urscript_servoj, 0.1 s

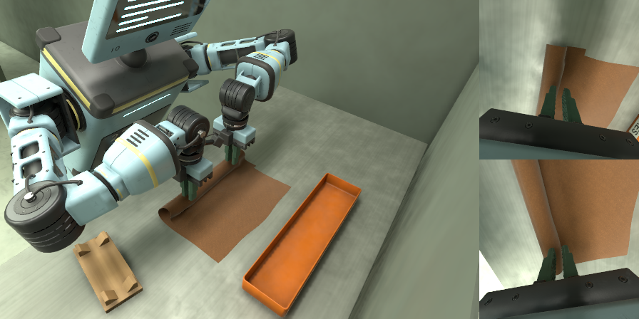R joints 124 31 -78 116 97 -102 -4, 427 -99 63, 0 -1 -100, 100 1 0, 13. L joints 143 29 -98 115 -73 84 -5, 424 83 63, 0 0 -100, 100 0 0, 13. Torso joints 321. Base. Camera 830 -510 667, -41 64 -64, 80 59 8
servoj([2.1729, 0.5335, -1.3579, 2.0278, 1.6999, -1.7724, -0.0745]) # right
rq_move(226) # right
servoj([2.4923, 0.4980, -1.7126, 2.0130, -1.2774, 1.4726, -0.0925]) # left
rq_move(225) # left
set_torso([0.321])
set_base([0.000, 0.000, 0.0000])

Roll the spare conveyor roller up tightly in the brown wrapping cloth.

servoj([2.1744, 0.5348, -1.3540, 2.0471, 1.7070, -1.7735, -0.0556]) # right
servoj([2.4963, 0.5021, -1.7082, 2.0333, -1.2742, 1.4721, -0.0758]) # left
set_base([0.000, 0.000, -0.0001])
